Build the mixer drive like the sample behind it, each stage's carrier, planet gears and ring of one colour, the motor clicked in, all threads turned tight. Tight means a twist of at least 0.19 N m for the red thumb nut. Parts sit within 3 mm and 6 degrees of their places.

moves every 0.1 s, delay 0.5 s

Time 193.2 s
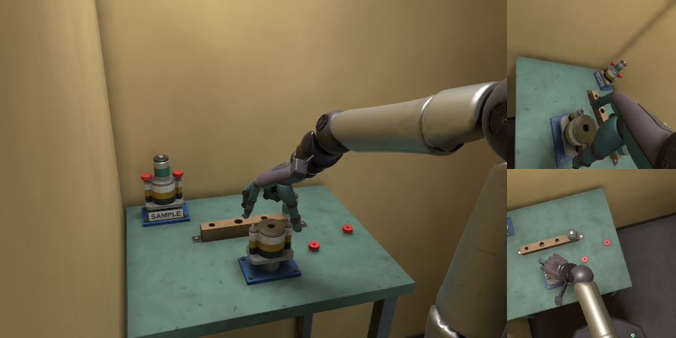C526 R512613427500600500412500548093t515493624i524599626m506603626r490540566l479539560e570530340

R546550529t500510500i500488500m500488500
R542559526500499500500t500509500i500488500m500488500
R536559522t500501500i500496500m500496500
R525547515t501508498i500495499m500495498r500500499l500500499
R516531509t500503500i500496500m500496500r499500500l500501500
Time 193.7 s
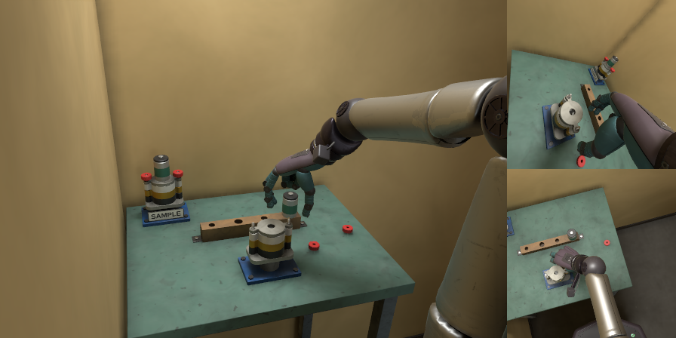C526 R525614436500600500412500547055t515513625i524583626m506583626r490540566l479539560e572531346

R508515503t500504500i500496500l500501500
Rt500510498i499494499m500494499r500500499l500500499
Rt500501500i500499500m500499500r500500501l500499500
Ri500501500
Rr500500501l500500501
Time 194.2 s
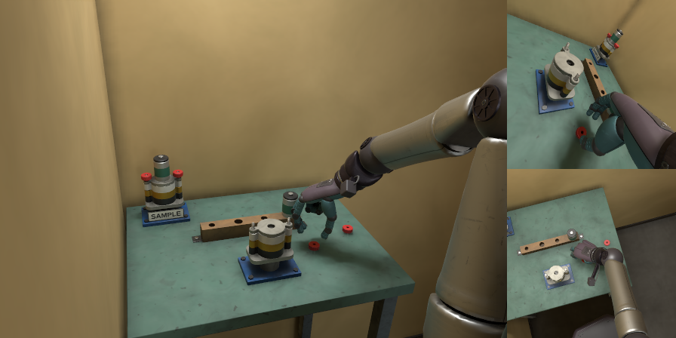C526 R538635445500600500412500547033t516523624i524572625m506572625r490540565l479539559e579535364

hold
hold
hold
hold
R500500499
hold
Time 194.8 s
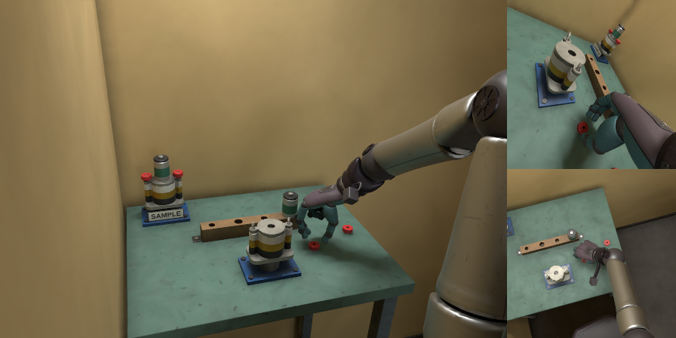C526 R539637446500600500412500547030t515524625i523570625m506569625r490540566l478539560e580535365

hold
R500505500
R500511500
R500516500
R500517499
R500512499
R501506499
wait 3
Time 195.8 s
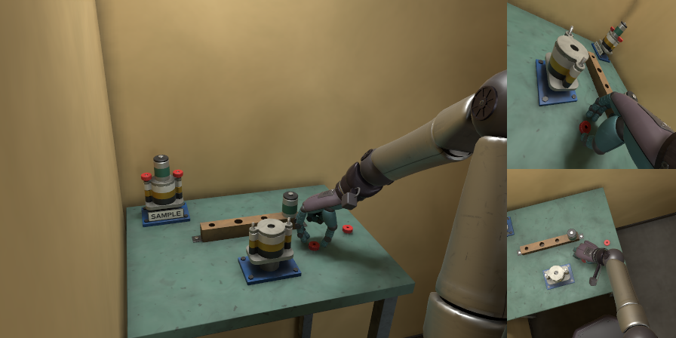C526 R538642446500600500412500547030t515524625i523570625m506569625r490540566l478539560e581537368

Rt500506500i500496500m500495500
hold
Rt500506500i500496500m500495500
Rt500505500i500495500m500495500
Rt500499500m500499500
Ri500495500
Rt500505499i500499500m500498499
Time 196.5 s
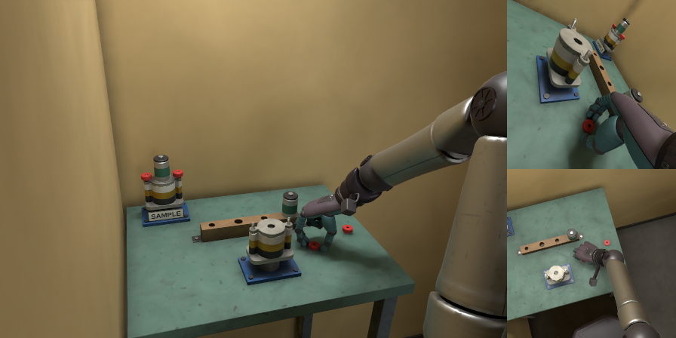C526 R539643446500600500412500547026t515527625i523568625m506567625r490540566l478539560e581537369

Rt501511497i500499499m500495498r500501498l501500498
R500499499t501513497i500499499r500500497
R500492499t501509498l501500497
R500482499i499496499m500495498r500500497
R500463499r500500497l501500497
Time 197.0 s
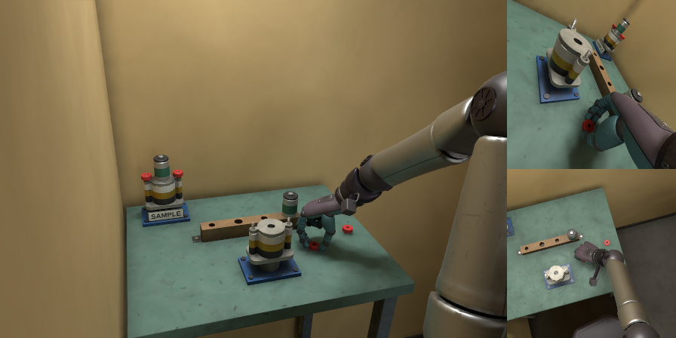C526 R539643446500600500412500547021t515527625i524563626m506564626r490540566l478539560e581537369

R498447497t501509498r500500497
R489435489500498500500r500500497l500500498
R477431478500496500500r500500497l500500498
R462437466499494500500t501510497i499496499m500494498l500500498
R455448459499493500500t501511497i499495499r500501497l500501498
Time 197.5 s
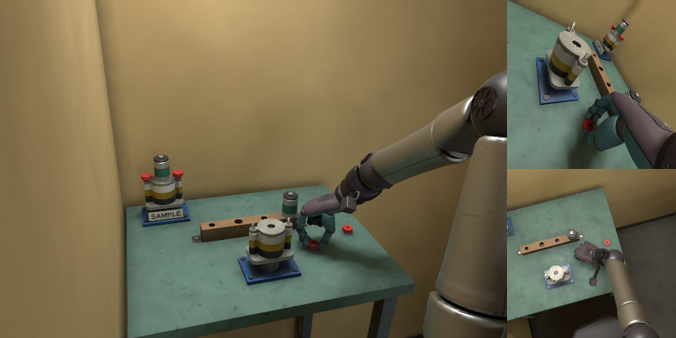C526 R539640446500600500412500547018t515531624i524564625m506564625r490540563l479539557e580536366

R461467465499494500500t501512497
R474484475m500493498l500501499
R487499487r500501499l500501499
R495506495500499501500
hold
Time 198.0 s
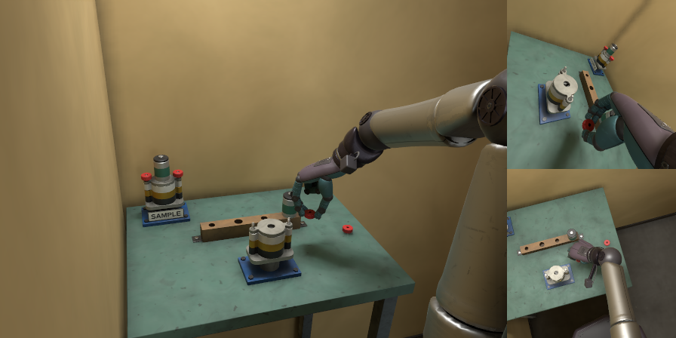C526 R530614438500600500409500543018t516531625i523564625m506564625r490540559l479539553e572531347

Rr499501499l500501499
R501501499
hold
hold
hold
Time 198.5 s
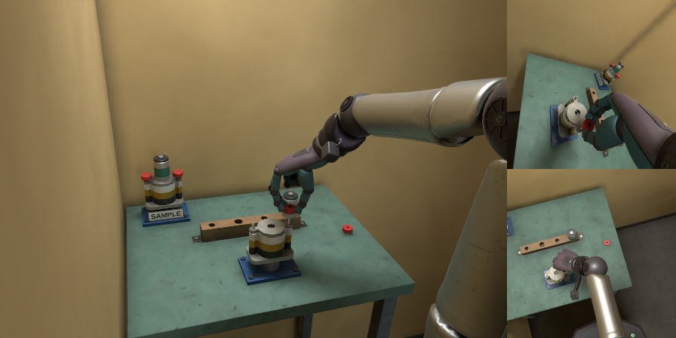C526 R521609430500600500408500538018t516531625i523564626m506564626r490541557l478541551e570531342

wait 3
R501501500
R501503501
R501505501
R501506500
R501506499
R501506499
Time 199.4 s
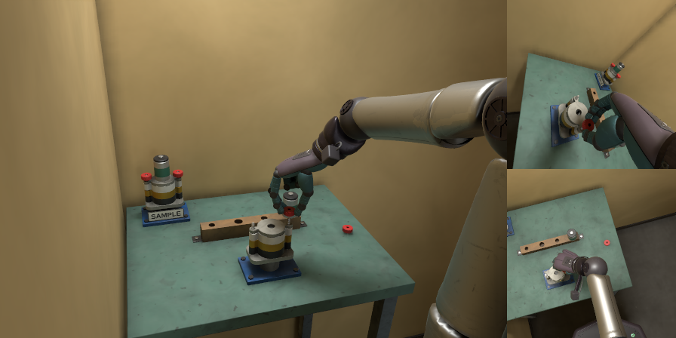C526 R521610430500600500408500538018t516531625i523564626m506564626r490542556l478542551e570531342

R501506499
R501506500
R501505500
hold
hold
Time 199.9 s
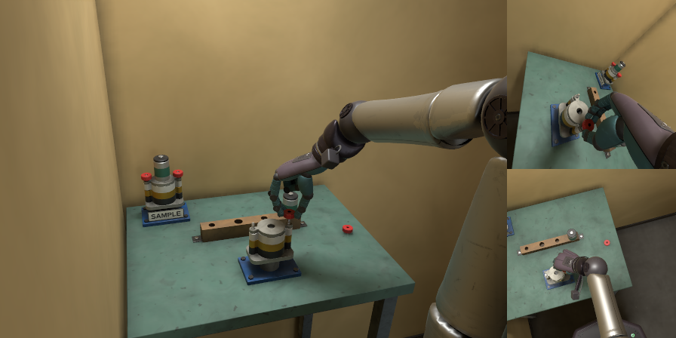C526 R521612430500600500408500538018t516531625i523564626m506564626r490542556l478542551e571531343

hold
Rt500506498i500497499m500497498
Rt500499500i500499500m500499500
Rt500498500i500502500m500502500
Rt500496500i500505500m500504500
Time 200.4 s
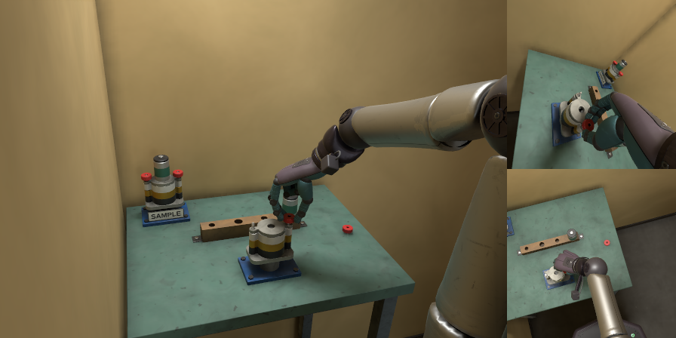C526 R521615430499600500408500538019t516530625i524564625m506564625r490542556l478542551e571531344

Rt500493500i500508500m500507500r500499502l500499501
Ri500506500r500498506l501497503
Rt500496500i500502500m500503500r500499505l500499504
Rt500499500l501499503
Rr500500502l501499506
Ri500499500r500500502
Rr500500502
Rr500500502
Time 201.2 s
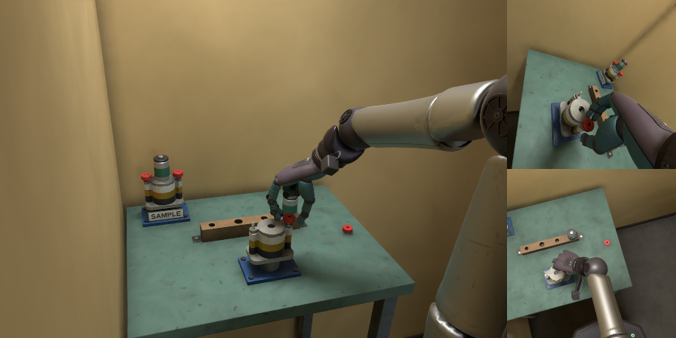C526 R522615430500600500408500538033t515523625i524572626m506571626r490540560l478540553e571531344

Rr500500502
Rr500500502
R499500499r500500502
R490500499
R481500498
R479500498
R481500500
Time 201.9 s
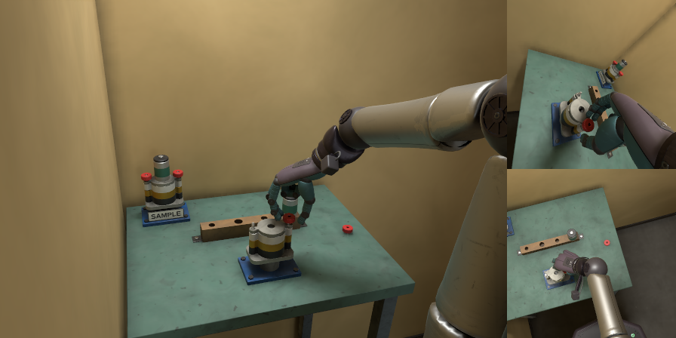C526 R521615430500600500408500538032t515523625i524570626m506571626r490540565l479539559e571531344

R484500503t500507499
R487500508t499510499
R492500513t497512498
R497500516t495513498
R504499516t493510498
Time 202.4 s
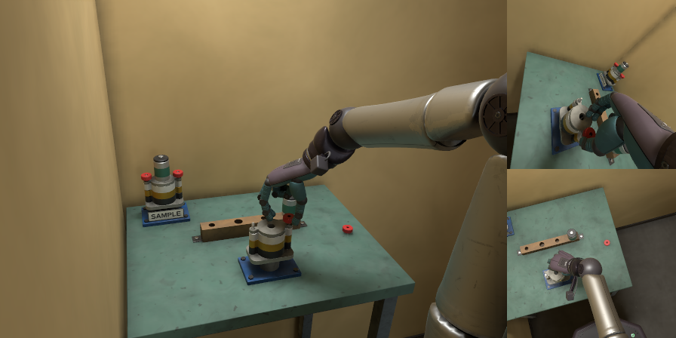C526 R516615429500600500408500538040t516515625i524570626m506571626r490540566l479539559e571531346

R510499514t491505499
R514500508t494500500
R515500503t496497500
R514500497t499495501
R512500492t501493501
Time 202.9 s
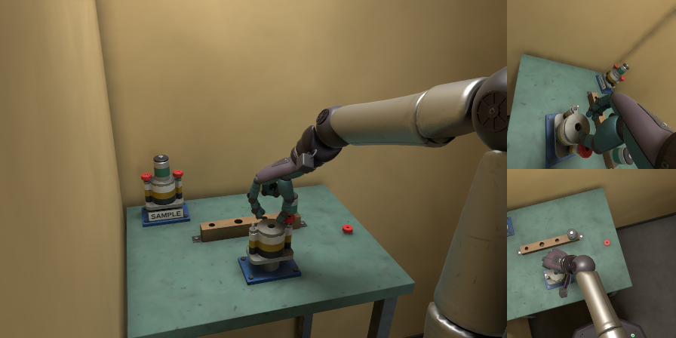C526 R512615433500600500408500538026t517530623i524570626m506571626r490540566l479539559e572531351

R508500487t502492502
R504500485t504491502
R498500484t507491502
R493500485t510493502
R487500489t512497501
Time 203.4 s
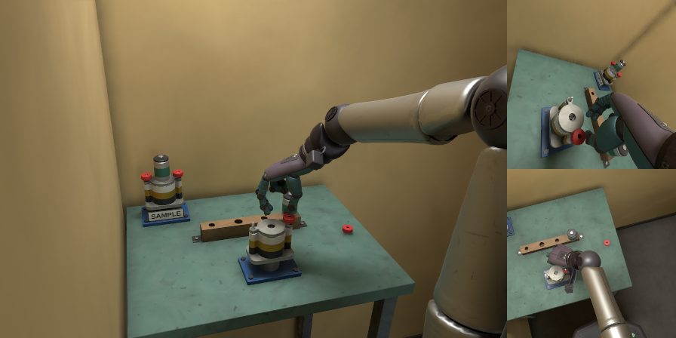C526 R517615435500600500408500538024t510531623i524570626m506571626r490540566l479539559e572531351

R484500494t511503500
R484499500500500500500t509507500
R487499506t505510499
R492499511t501511499
R497500514t498511499e506502517
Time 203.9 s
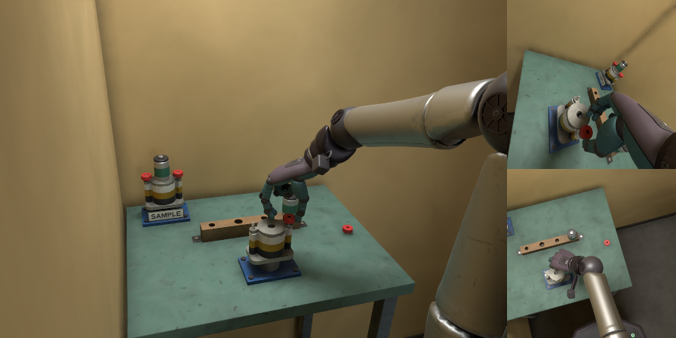C526 R517615430500600500408500538041t512514625i524570626m506571626r490540566l479539559e571531346

R503499514t495510499e507502515
R508499513t493506499
R512500509t491501500
R515500504t490497500
R516500498t491493501
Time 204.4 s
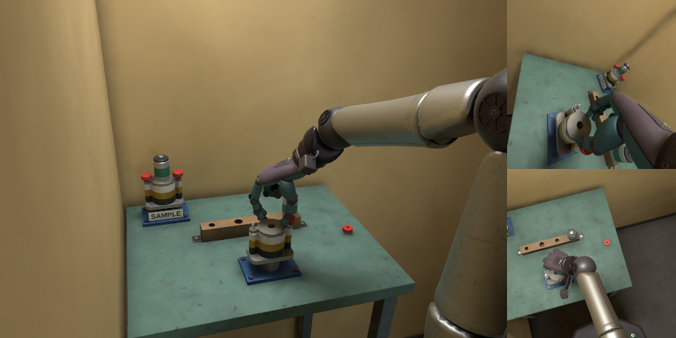C526 R512615432500600500408500538033t524522624i524570626m506571626r490540566l479539559e572531350

R514501493t493489502
R510501488t496486503
R505501485t500484503
R499501484t504485502
R493500485t508489502
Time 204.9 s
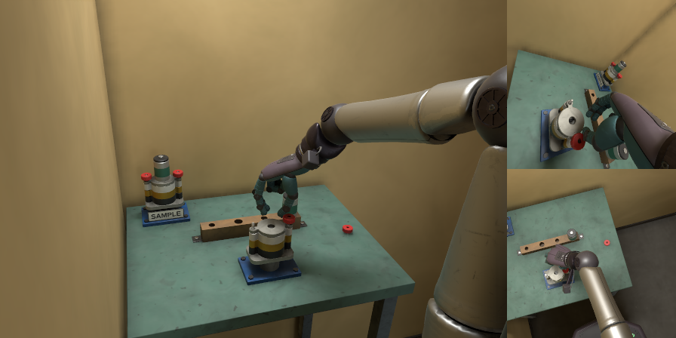C526 R516615435500600500408500538020t514536622i524570626m506571626r490540566l479539559e573531352

R489500490t510495501
R486500495t510501501
R485499501t509505500
R487499506t507509500
R491499511t503513499
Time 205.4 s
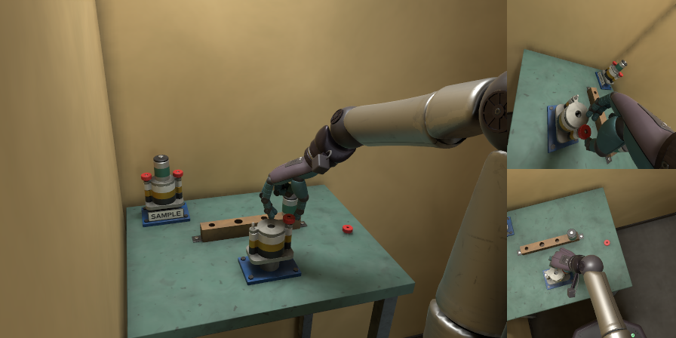C526 R518615431500600500408500538039t507516624i524570626m506571626r490540566l479539559e572531347

R495500514t499515499
R502500515t496516498
R507500514t493513498
R513500511
R515499505t489502500
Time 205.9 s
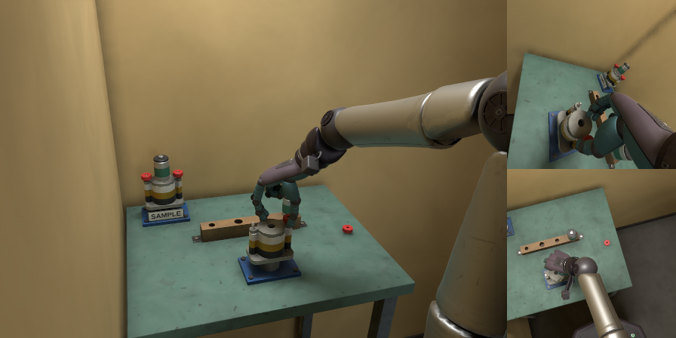C526 R513615431500600500408500538043t523512625i524570626m506571626r490540566l479539559e572531349

R516500498t489497501
R514500492t490492502
R510501488t493488503
R506501486t498485503
R503501488t502484503
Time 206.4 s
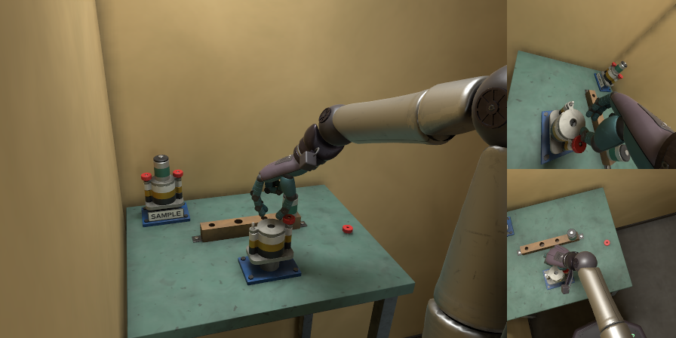C526 R514615435500600500408500538020t520535622i524570626m506571626r490540566l479539559e573532352

Rt507485503
Rt511490502
Rt511495501
Rt508500500
Rt506503500
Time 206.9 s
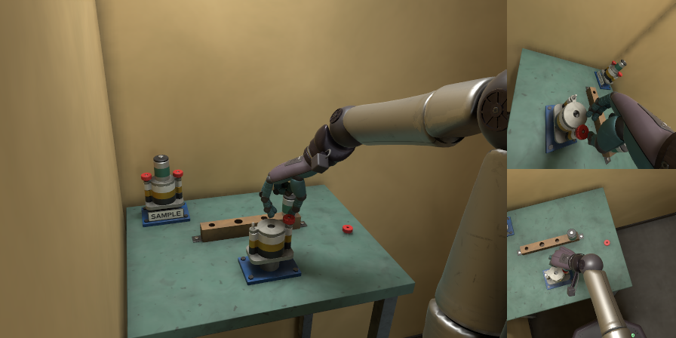C526 R518615433500600500408500538029t504526623i524570626m506571626r490540566l479539559e572531348

R498499497t503505500
R495499494t502506500
R490499493t501507499
R487499495t500508499
R486499499t500510499
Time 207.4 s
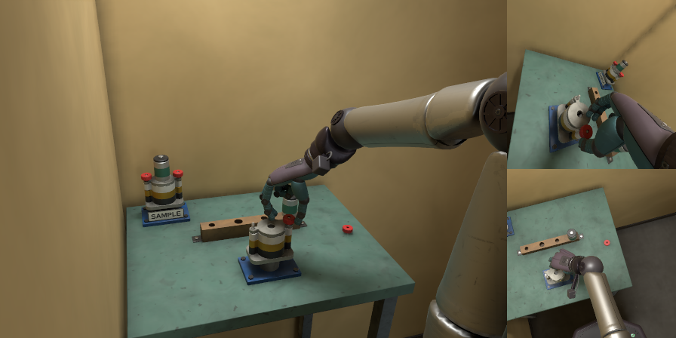C526 R518616431500600500408500538040t517516625i524570626m506571626r490540566l479539559e572531347

R487499505t499511499
R490499510t498511498
R494499514t496510498
R500500515t494506499
R506499514t493504499
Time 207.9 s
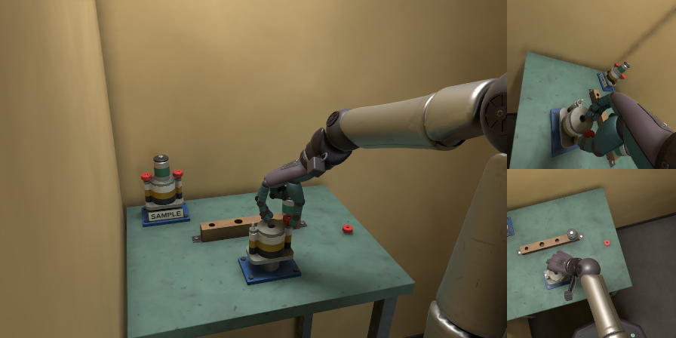C526 R515616429500600500408500538038t519517625i524570626m506571626r490540566l479539559e572531346

R511500510t495500500
R514499505t497497500
R515500500t498495501
R514500494t499493501
R511500489t501491502
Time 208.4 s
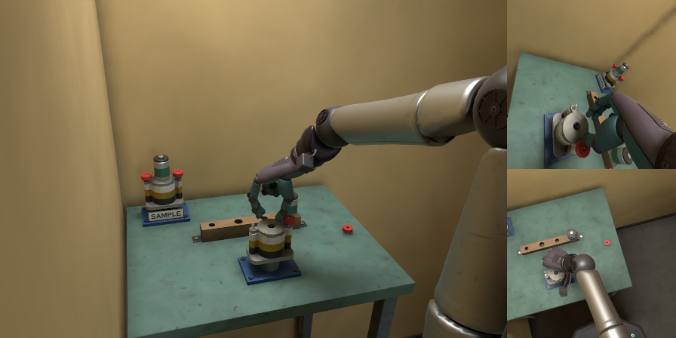C526 R512615434500600500408500538025t515530623i524570626m506571626r490540566l479539559e573531352

R507500486t503489502
R501501484t506489503
R495501483t509490502
R490500486t511495502
R486500491t512501501
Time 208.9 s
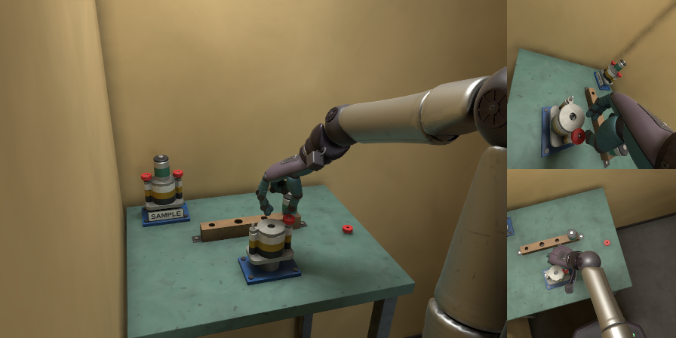C526 R517615435500600500408500538025t509531622i524570626m506571626r490540566l479539559e573531350

R485500498t509505500
R486500504t506509499
R489500509t502509499
R494500512t498509499
R500500513t496506499
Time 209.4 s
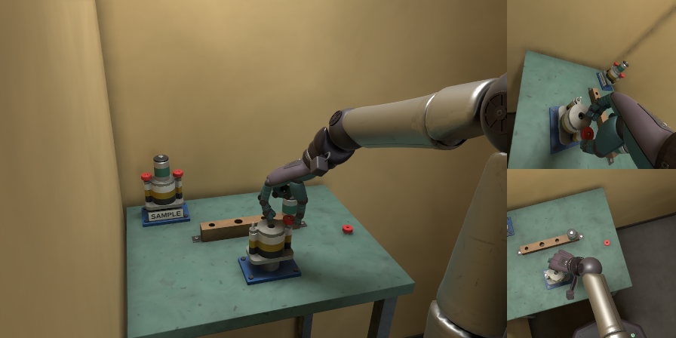C526 R516615430500600500408500538042t515513625i524570626m506571626r490540566l479539559e572531346

R506499513t493504499
R511500511t492501500
R515500506t491498500
R517500501t492495501
R516500495t493492501
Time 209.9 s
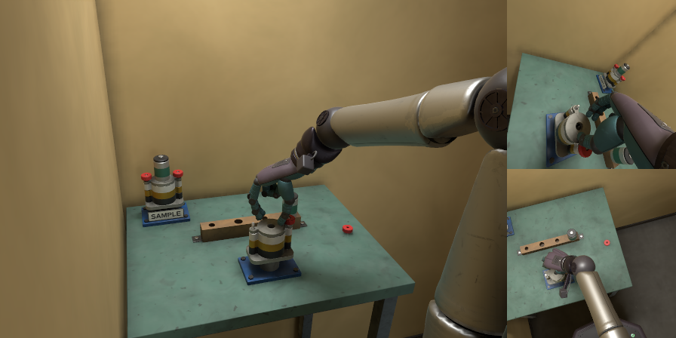C526 R512616433500600500408500538030t523525624i524570626m506571626r490540566l479539559e572531351

R513501489t496489502
R508501485t499487502
R505501486t503487502
R502501489t507488502
Rt510493502
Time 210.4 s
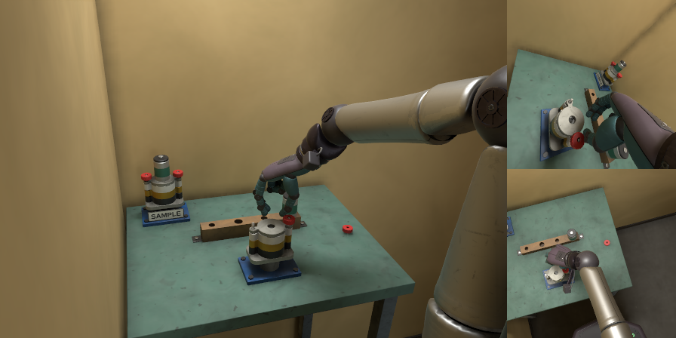C526 R516615436500600500408500538023t512533622i524570626m506571626r490540566l479539559e573531352

Rt511498501
Rt508502500
Rt505505500
R500499497t503506500
R502499487t502507500
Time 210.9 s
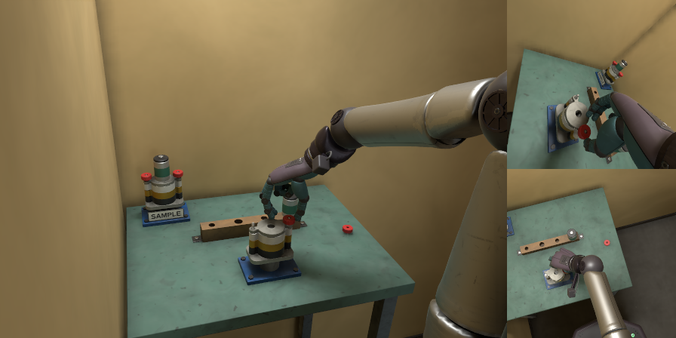C526 R518616432500600500408500538039t511516625i524570626m506571626r490540566l479539559e572531347

R504499477t501508499
R511499480t500508499
R518499492t497503500
R520500509t497500500
R517500520
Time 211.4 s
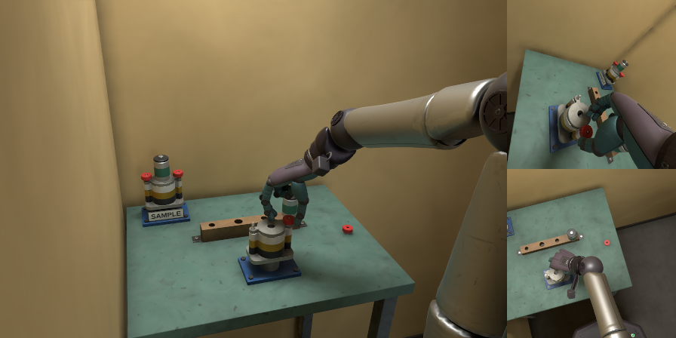C526 R518616430500600500408500538037t518518625i524570626m506571626r490540566l479539559e572531346

R509500526m499496499
R500500525m499494498
R490500517
R482500504m500499500
R480499489m500501501
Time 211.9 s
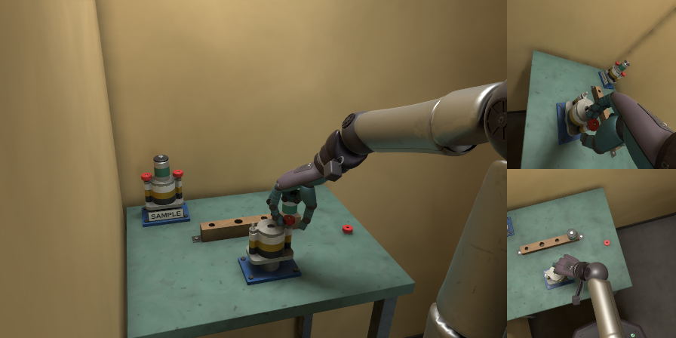C526 R523615428500600500407500538034t516524625i524570626m507575627r490540566l479539559e571530342

R485499479
R493499473m500501500
R502500473t506504500
R511499482t507506500
R520499496t502503500
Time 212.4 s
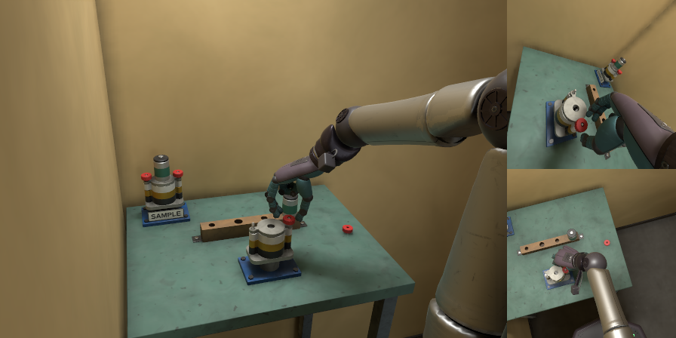C526 R519616434500600500408500538033t514522625i524570626m506570625r490540566l479539559e572531349

R521500510t500501500
R518500520
R509500526t499499500
R500500525m500494499
R490500516
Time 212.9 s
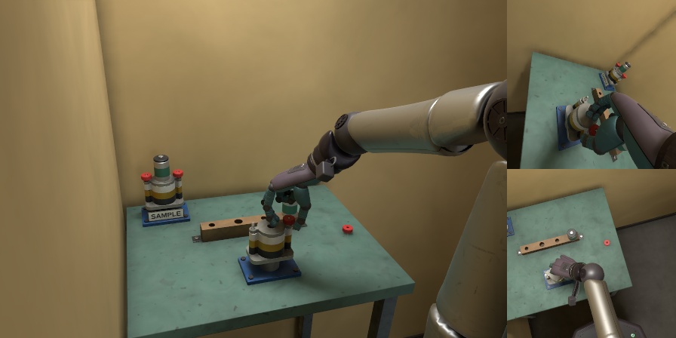C526 R521616426500600500408500538031t516524625i524570626m506570625r490540566l479539559e570530340

R482500504m500499500
R480499489
R484499479m500501500
R493499474
R502500473t505505500
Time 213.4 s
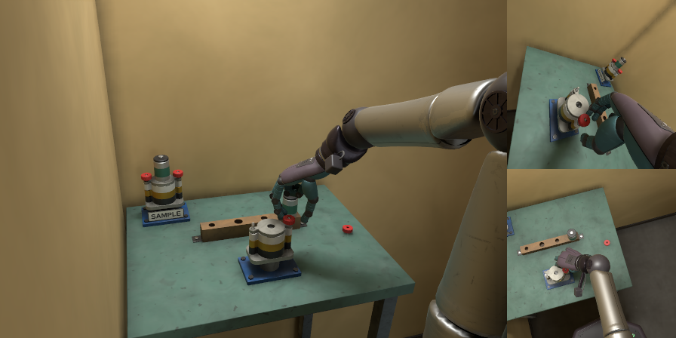C526 R523616434500600500408500538031t515523625i524571626m506570625r490540566l479539559e573531349

R512499483t506507499
R520499496t502503500
R521500510t500500499
R517500520t499499500
R509500526
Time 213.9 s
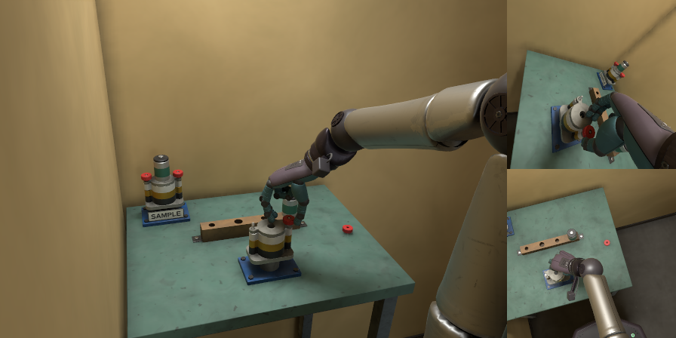C526 R518616427500600500408500538034t514522625i524570626m506570625r490540566l479539559e570530343

R500500525m499494499
R490500516
R483500504m500499500
R489499490
R499499484m500501500
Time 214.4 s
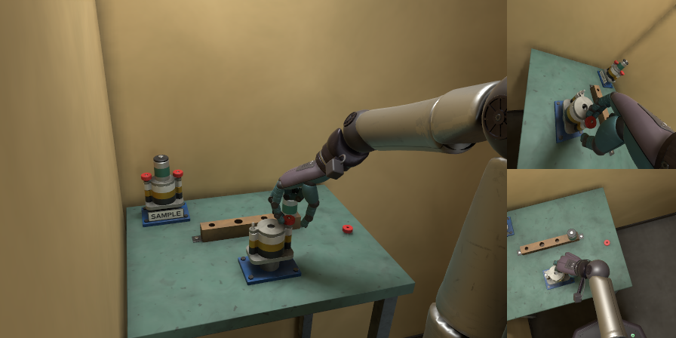C526 R524616430500600500407500538034t515524624i525573626m507573626r490540566l479539559e571531345

R505499485
hold
hold
hold
hold
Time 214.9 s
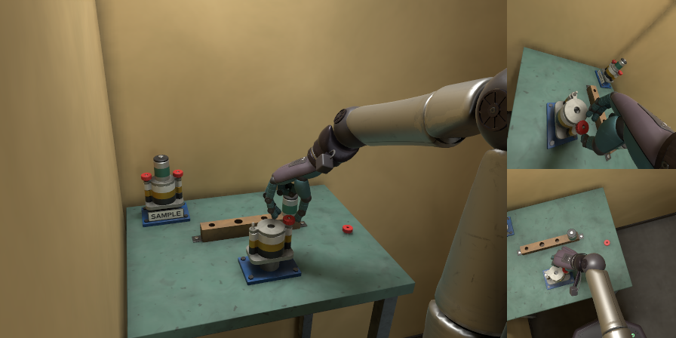C526 R520616432500600500408500538032t514523624i524570626m506570625r490540566l479539559e572531347

R502500499t500512500i500487500m500488500
hold
Rt500512500i500491500m500488500
R502500500t500504498i499495498m500497498
Rt502515494i498491496m499492495r500500498l500501498
Rt503525490i497486495m499487493r500500497l501500497
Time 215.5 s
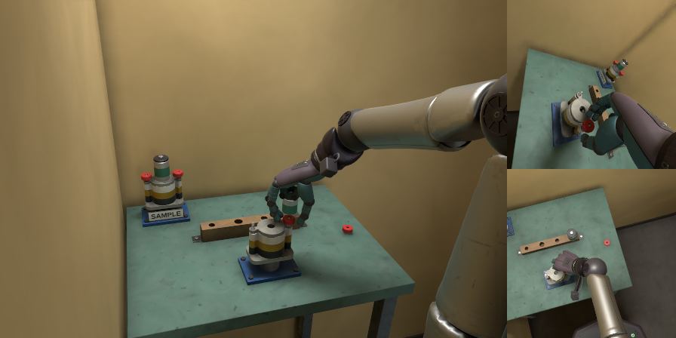C526 R521616430500600500408500538031t515524624i524570626m506570625r490540566l479539559e571531344

Rt503528489i497484494m499485493
Rr500500497l501500497
R502500500500506500500r500500497
R502499500500517500500l500500498
R501499500500528499500r500500497l500500498
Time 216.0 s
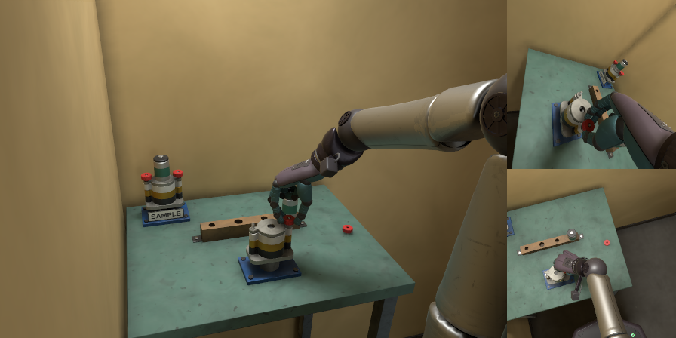C526 R521616430500600500408500538017t515530624i524562626m506563625r490540565l479539558e571531345

R501499500500534499500
R502499500501536500500r500501497l500501498
R502500500501536500500
R502500500501537500500e490502478
R502499500500537500500t508526490r500501498l500501499
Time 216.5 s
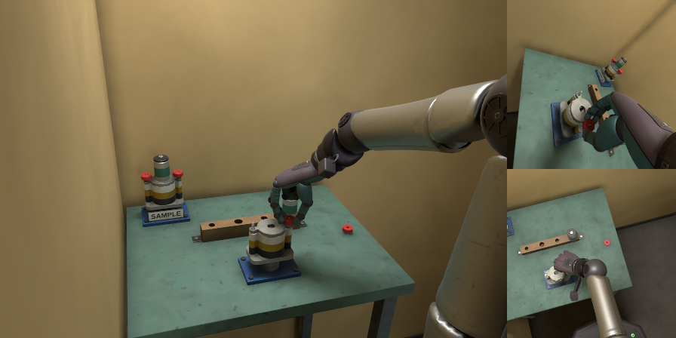C526 R521616430500600499412500548015t515532624i525561626m506563625r490540561l479539555e570530341

R503499500500533500500
R503499500501525500500
R503499500501518500500t510526490r499501499l500501499
R503499500501515500500
R503499500500514500500t511526490m499484493r500501499
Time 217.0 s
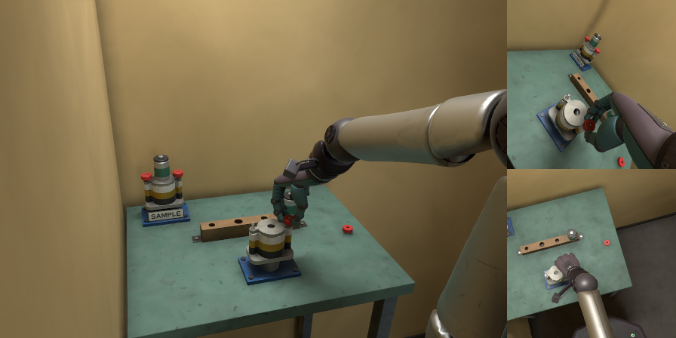C526 R521616430500600499446501584015t510532623i525560625m506564625r490541558l479540552e567531331

R503499500500513500500
R503499500500513499500
R503499500500513499500t512526489m500485493
R501499500500500500500
hold
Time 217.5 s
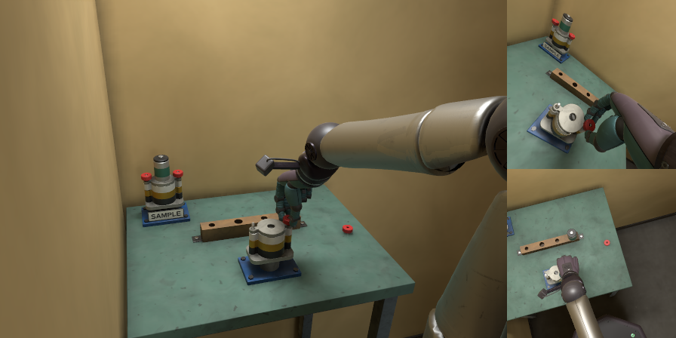C526 R521616430500600500475500597015t510532623i525560625m506564625r490542556l478542551e565531329

hold
Rt512527489i496485494
hold
Rt512526490i496486495
Rt506513497i498493498m500493498
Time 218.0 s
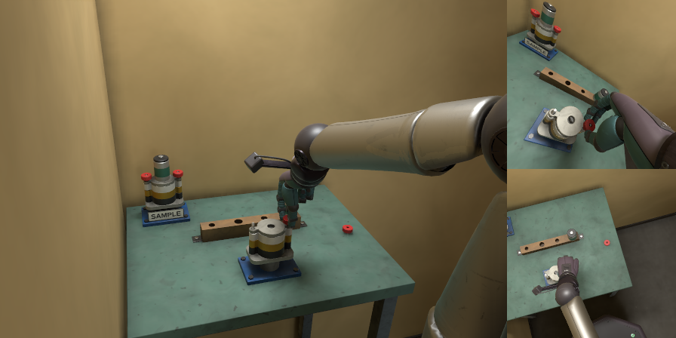C526 R521616430500600500486500599015t511532623i525560625m506563625r490543556l478542551e564531329

Rt499500500i501500500m500501500
Rt500498500i501502500m500502500
R502500499t500496500i501504500m500504500
Rt502493500i500509500m500507500r500499502l500499502
Rt503494500i499509499r500499503l500499503
Rt503497501i499505500m500502500r500498508l501497504
Rt502499500i499501500l501499505
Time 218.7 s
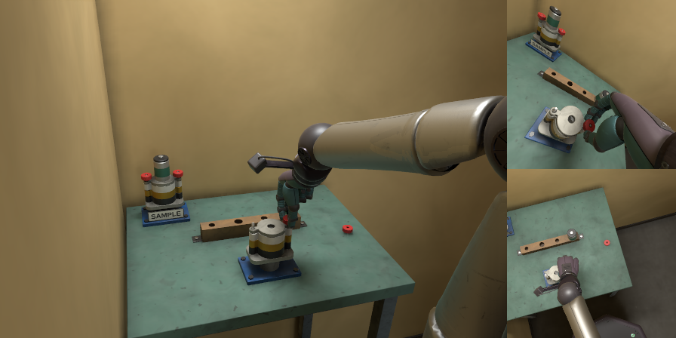C526 R521616430500600500483500599018t511530624i525561626m507565626r490543556l478542551e565531329

Rr500500504
Rr500500502l500500503
Rr500500502
Rl500500502
Rr500500502
